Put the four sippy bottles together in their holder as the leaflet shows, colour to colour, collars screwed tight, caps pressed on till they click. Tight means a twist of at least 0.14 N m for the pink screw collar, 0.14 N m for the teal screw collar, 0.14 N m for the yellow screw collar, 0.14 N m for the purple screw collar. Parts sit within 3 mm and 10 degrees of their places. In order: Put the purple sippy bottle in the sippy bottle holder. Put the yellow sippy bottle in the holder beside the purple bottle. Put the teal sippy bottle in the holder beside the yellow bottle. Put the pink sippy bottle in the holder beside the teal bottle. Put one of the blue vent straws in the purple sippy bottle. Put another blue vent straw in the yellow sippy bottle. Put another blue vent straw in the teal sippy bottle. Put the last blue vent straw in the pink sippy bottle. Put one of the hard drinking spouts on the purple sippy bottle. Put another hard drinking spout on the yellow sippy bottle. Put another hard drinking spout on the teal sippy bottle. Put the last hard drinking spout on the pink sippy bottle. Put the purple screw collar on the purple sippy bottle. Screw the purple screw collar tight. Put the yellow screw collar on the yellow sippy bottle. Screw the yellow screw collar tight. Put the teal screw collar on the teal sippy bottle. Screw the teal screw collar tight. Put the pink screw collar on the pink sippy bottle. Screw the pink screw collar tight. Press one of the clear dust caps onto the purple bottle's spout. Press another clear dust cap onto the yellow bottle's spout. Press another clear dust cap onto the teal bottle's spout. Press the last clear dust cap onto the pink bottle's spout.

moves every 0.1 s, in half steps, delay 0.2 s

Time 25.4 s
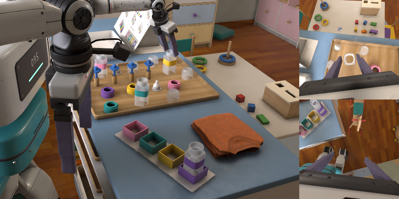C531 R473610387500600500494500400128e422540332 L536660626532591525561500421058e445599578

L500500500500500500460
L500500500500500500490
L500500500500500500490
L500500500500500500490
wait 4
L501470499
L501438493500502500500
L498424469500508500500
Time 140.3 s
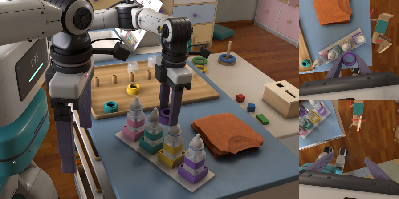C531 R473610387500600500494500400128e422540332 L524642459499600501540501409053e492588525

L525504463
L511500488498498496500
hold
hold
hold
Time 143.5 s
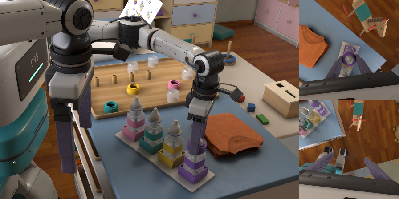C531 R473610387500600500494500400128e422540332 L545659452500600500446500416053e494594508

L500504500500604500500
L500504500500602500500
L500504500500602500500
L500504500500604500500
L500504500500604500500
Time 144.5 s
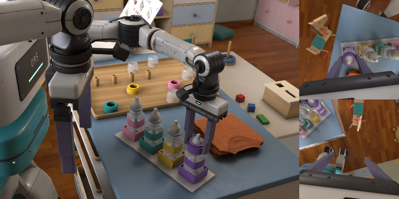C531 R473610387500600500494500400128e422540332 L545659452500600500442500581053e494594508

L500502500500604500500
L500504500500604500500
L500504500500604500500
L500502500500596500500
L500502500500560500500
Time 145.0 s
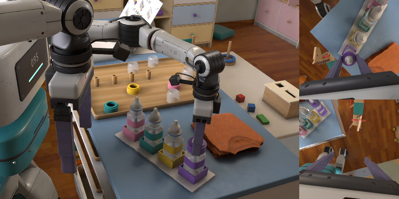C531 R473610387500600500494500400128e422540332 L545659452500600500526500597053e494594508

hold
hold
L500502500500500500500
L500502500500500500513
hold
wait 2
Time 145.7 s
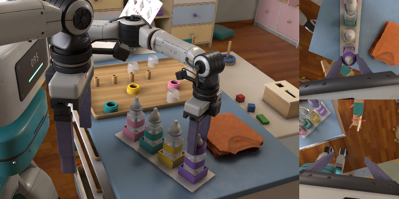C531 R473610387500600500494500400128e422540332 L545659452500600500559500581053e494594508

hold
hold
L500500500500492500500
L500500500500456500500
L500500500500416500500
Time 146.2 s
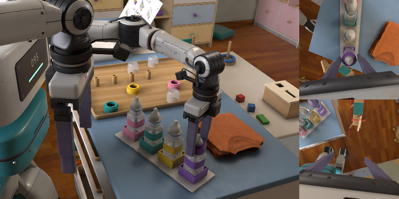C531 R473610387500600500494500400128e422540332 L545660452500600500557500582066e494594508

L500500500500396500500
L501500501500392500500
L500500500500392500500
L500500500500392500500
L500500500500392500500
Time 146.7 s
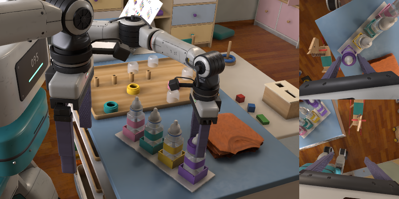C531 R473610387500600500494500400128e422540332 L545660452500600500469500595066e494594508

L500500500500392500500
L500500500500392500500
L500498500500392500500
L501498499500392500500
L501500499499392499500
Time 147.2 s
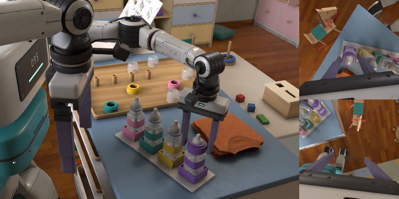C531 R473610387500600500494500400128e422540332 L545660452500600500406500534066e494594508

L500500500499392499500
L499500501500392500500
L500500500500392500500
L501500499500394500500
L500500500500394500500
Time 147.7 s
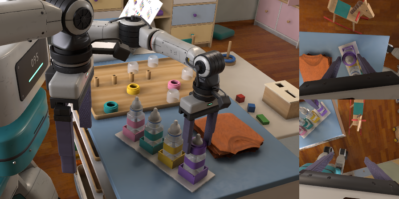C531 R473610387500600500494500400128e422540332 L545659452500600500422500437066e494595508

L500500500500392500500
L500500500500392500500
L500500500500392500500
L500500500500392500500
L500500500500400500500
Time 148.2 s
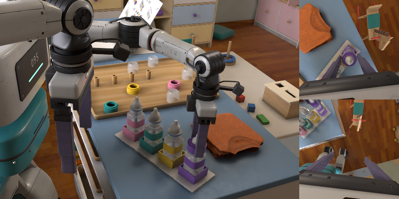C531 R473610387500600500494500400128e422540332 L545659452500600500512500401066e494595508

L500500500500438500500
L500500500500478500500
hold
L500500500500500500460
L500500500500500500460
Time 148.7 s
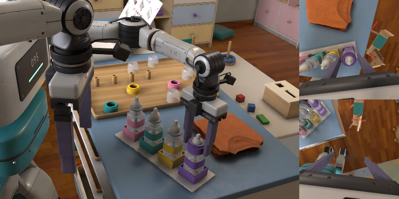C531 R473610387500600500494500400128e422540332 L545659452500600500565500424066e494595508

L500500500500500500460
hold
L500500500500500500460
L500500500500500500490
L500500500500508500490
L500500500500546500490
L500500500500586500500
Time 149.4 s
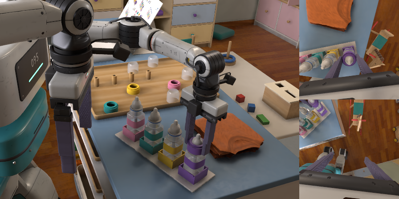C531 R473610387500600500494500400128e422540332 L545659452500600500565500424055e494595508

L500500500500604500500
L500500500500606500500
L500502500500606500500
L500502500501608499500
L500502500501608499500
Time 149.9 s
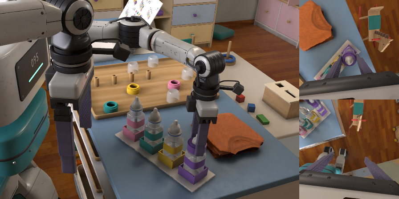C531 R473610387500600500494500400128e422540332 L545659452500600500487500401055e494595508

L501502501500608500500
L501502501500608500500
L501502501500608500500
L501502501500606500500
L501502501500606500500
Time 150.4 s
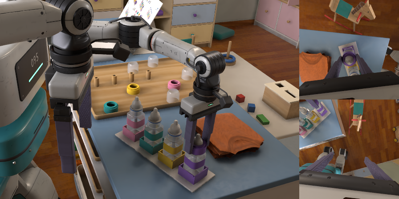C531 R473610387500600500494500400128e422540332 L545660452500600500409500459055e494595508

L501502501500608497500
L501502501499608499500
L501502501500608500500
L501502499501606499500
L500502500501608499500
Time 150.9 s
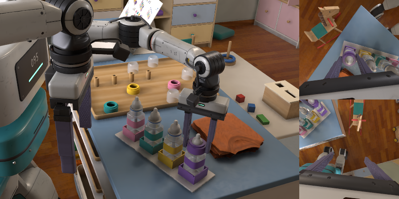C531 R472610387500600500494500400128e422540332 L545660452500600500411500546055e494594508

L501502501500608500500
L501502501500608500500
L500502500500606500500
L500502500500606500500
L500502500500600500500
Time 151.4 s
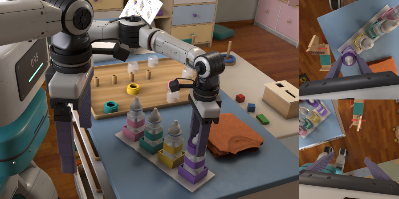C531 R473610387500600500494500400128e422540332 L545660452500600500503500600055e494594508

L500502500500564500500
hold
hold
hold
L501502499500500500511
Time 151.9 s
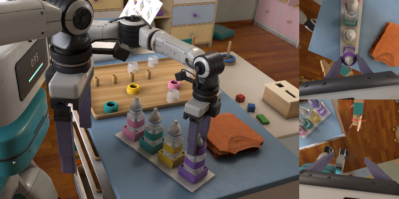C531 R473610387500600500494500400128e422540332 L545660452500600500557500582055e494594508

hold
hold
hold
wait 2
L500498500500476500500
L500498500500432500500
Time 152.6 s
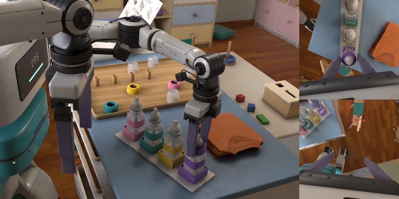C531 R473610387500600500494500400128e422540332 L545660452500600500557500582066e494594508

L500500500500404500500
L500500500500394500500
L500500500500392500500
L500500500500392500500
L500500500500394500500
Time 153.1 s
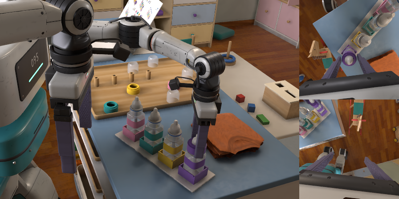C531 R473610387500600500494500400128e422540332 L545660452500600500487499599066e494594507

L499500501500394500500
L499500501499392499500
L500500500499392499500
L500500500500392500500
L501500499500392500500
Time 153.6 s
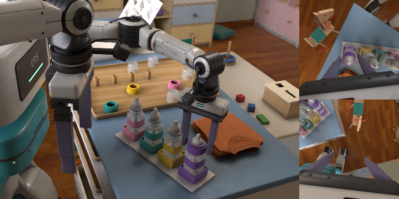C531 R473610387500600500494500400128e422540332 L545660452500600500409500542066e494594508

L500500500500394500500
L500498500500394500500
L500498500500392500500
L500500500500392500500
L500500500500394500500
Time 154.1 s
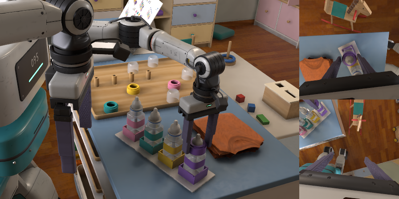C531 R473610387500600500494500400128e422540332 L545660452500600500416500445066e494595508

L500500500500394500500
L500500500500392500500
L500500500500392500500
L500500500500392500500
L500500500500394500500
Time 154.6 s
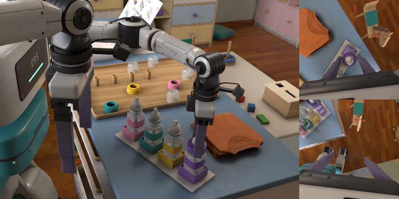C531 R473610387500600500494500400128e422540332 L545660452500600500502500400066e494595508

L500500500500418500500
L500500500500460500500
hold
hold
L500500500500500500460
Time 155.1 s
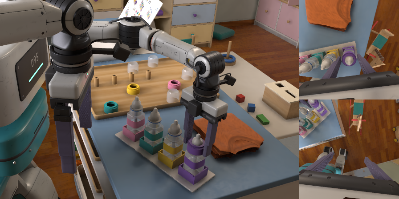C531 R473610387500600500494500400128e422540332 L545660452500600500565500424066e494595508

L500500500500500500460
L500500500500500500460
L500500500500500500460
L500500500500500500490
L500500500500500500490
L500500500500524500490
L500500500500568500500
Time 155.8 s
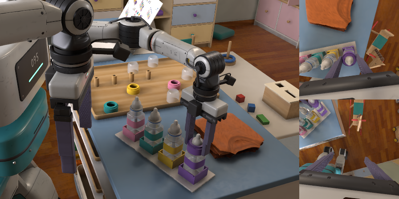C531 R473610387500600500494500400128e422540332 L545660452500600500565500424055e494595508

L500500500500598500500
L500500500501606499500
L500502500501606499500
L500502500500606500500
L499502501500606500500
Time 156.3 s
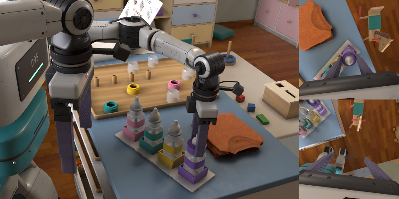C531 R473610387500600500494500400128e422540332 L545660452500600500497500400055e494595508

L499502501500608500500
L500502500500608500500
L500502500501606501500
L501502501500606500500
L500502503500608500500
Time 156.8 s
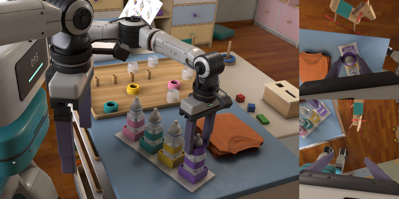C531 R473610387500600500494500400128e422540332 L545660452500600500414500449055e494595508

L500502503500608500500
L501502501501606499500
L501502501500606500500
L501502501500608500500
L500502500500608500500
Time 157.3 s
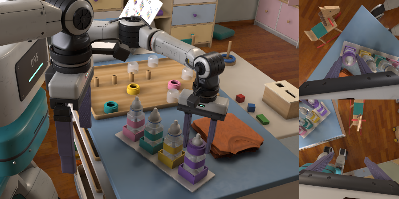C531 R472610387500600500494500400128e422540332 L545660452500600500416500554055e494595508

L500502500501606499500
L500502500500606500500
L501502501500608500500
L501502501500584500500
L500502500500542500500
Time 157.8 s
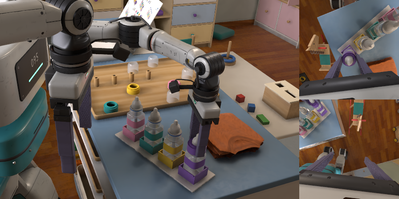C531 R473610387500600500494500400128e422540332 L545660452500600500501500600055e494595508

hold
hold
L500502500500482500500
L500502500500466500511
L500502500500474500500
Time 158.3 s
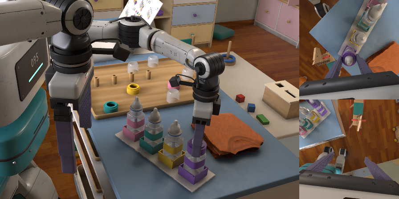C531 R473610387500600500494500400128e422540332 L545660452500600500517500599055e494594508

hold
L500502500500498500500
hold
hold
L500466500
L499432504500498500500
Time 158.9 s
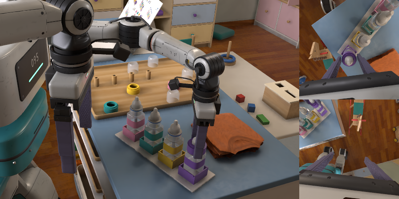C531 R473610387500600500494500400128e422540332 L545661452500600500501500600066e494595508

L492416525500490500500
L482420548500482500503
L471442575500474500500
L463468593499466501500
L459488603499462501500
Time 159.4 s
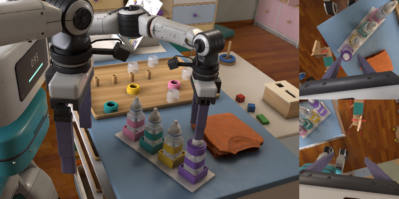C531 R473610387500600500494500400128e422540332 L542643460501600500492500600066e493586519

L460496606500462503500
L460500606500462503500
L458502605500462503500
L458502605501462501500
L460502606501462501500
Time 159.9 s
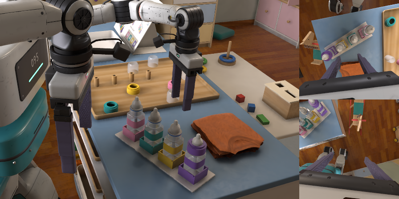C531 R473610387500600500494500400128e422540332 L532640485501600500461501592069e485586542

L460502606500462503500
L458500605500462503500
L458500605501464501500
L461500604501464501500
L461502604500462503500
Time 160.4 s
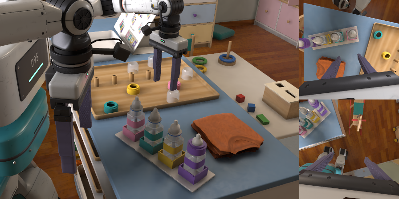C531 R473610387500600500494500400128e422540332 L520640516501600500429501570069e463589568

L459506603500462503500
L461518602501464501500
L462530600500468500500
L465546594500470500500
L466556590501472501500
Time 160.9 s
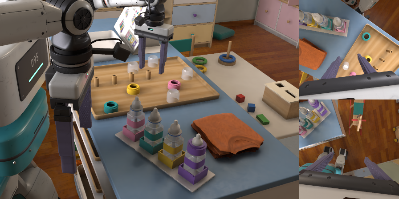C531 R473610387500600500494500400128e422540332 L509643544500600500409500542069e442592579

L467564586501474501500
L468568581501476499500
L469572580501478499500
L471574575501480501500
L475568564501482501500
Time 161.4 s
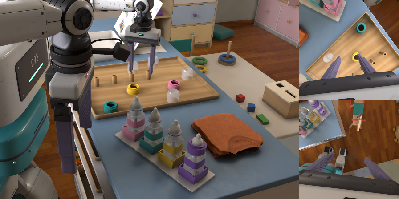C531 R473610387500600500494500400128e422540332 L501658566500600500402500520069e427594583

L480554552501486499500
L489530530501492499500
L496510510
hold
hold
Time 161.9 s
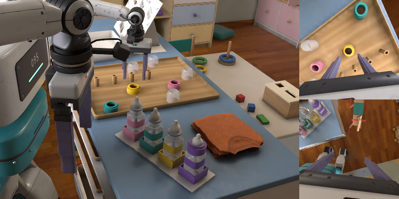C531 R473610387500600500494500400128e422540332 L495673581500600500400500505069e420594583

L499508480
L498520466
L498536472
L499546486
L500544494
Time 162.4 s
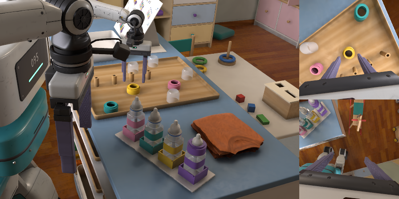C531 R473610387500600500494500400128e422540332 L494676577500600501400500505069e421595583

L501532499
L500516500
hold
hold
L500500500500500500460
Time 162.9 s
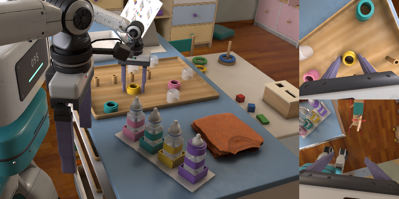C531 R473610387500600500494500400128e422540332 L494685576500600500400500505069e423595583

L500500500500500500460
L500500500500500500460
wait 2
L500500500500500500490
L500500500500500500490
L500500500500500500490
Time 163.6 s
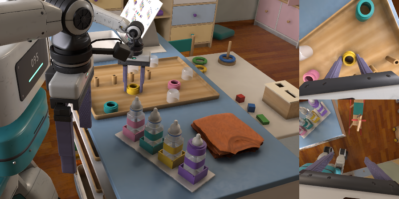C531 R473610387500600500494500400128e422540332 L494685576500600500400500505055e423595583

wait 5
L500468500
L501436499
L501412496500498500500
L501402493
L503396487499496501500
L504396480499492501500
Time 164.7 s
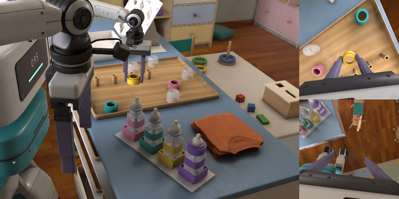C531 R473610387500600500494500400128e422540332 L495670575501600501400501504055e420594583

L506402466499486501500
L510412450500482500500
L514434430501476501500
L519456412500470503500
L522480402499466501500
